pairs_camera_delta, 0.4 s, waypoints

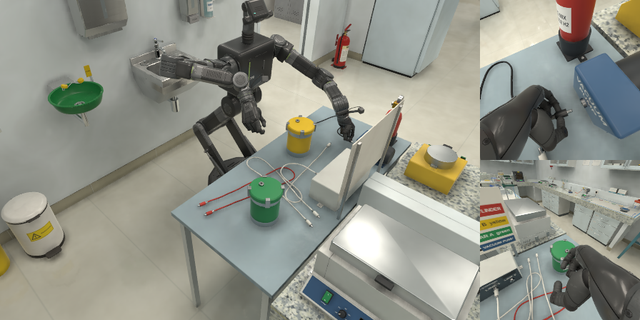R 102 -122 1428, 52 70 49, -14 64 -76, 14, tips 17 26 106, 17 68 108, 6 43 74, -10 40 66, -21 39 59. L 567 -95 1813, -4 98 17, -64 11 -76, 2, tips 17 -34 106, 19 -58 108, 7 -45 62, -10 -43 56, -22 -42 51. Base. Camera 1126, 0 -76 -64

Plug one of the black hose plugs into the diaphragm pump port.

R: position x=+0 y=+0 z=+0 rotation rx=+0.0 ry=+0.0 rz=-0.1 grip=+1 thumb thumb_x=+0 thumb_y=+0 thumb_z=+0 index index_x=+0 index_y=+0 index_z=+0 middle middle_x=+0 middle_y=+0 middle_z=+0 ring ring_x=+0 ring_y=+0 ring_z=+0 little little_x=+0 little_y=+0 little_z=+0 | L: position x=+3 y=+3 z=-1 rotation rx=+0.2 ry=-1.0 rz=-0.5 grip=-2 thumb thumb_x=+2 thumb_y=-9 thumb_z=-4 index index_x=+1 index_y=+9 index_z=-4 middle middle_x=+0 middle_y=+0 middle_z=+0 ring ring_x=+0 ring_y=+0 ring_z=+0 little little_x=+1 little_y=+0 little_z=+0 | base forward=+0 left=+0 turn_left=+0.0
